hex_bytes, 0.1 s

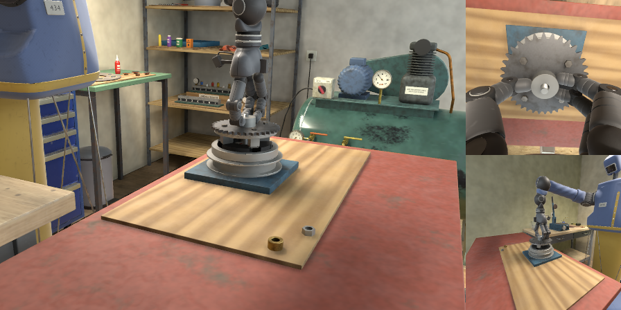R 36 238 1054, 0 100 0, 41 0 91, 37, tips 0 -30 159, 15 30 160, -15 30 160. Camera 374, 1 29 96, 100 -3 0

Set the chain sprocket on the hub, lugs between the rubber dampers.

8017FE828800800800DAC800800800800800800800800800
